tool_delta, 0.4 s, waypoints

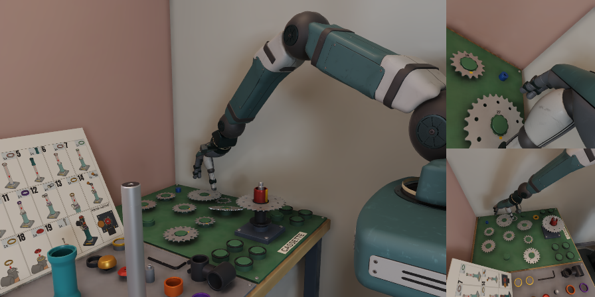R -61 342 1132, -6 100 8, -53 -10 84, 96, tips 15 -10 124, 21 103 125, 4 104 126. Base. Camera 405, 0 20 98, 100 1 0

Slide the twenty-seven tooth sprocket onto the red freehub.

R485509505493499501500t498485493i500514492m500514493 B500500500
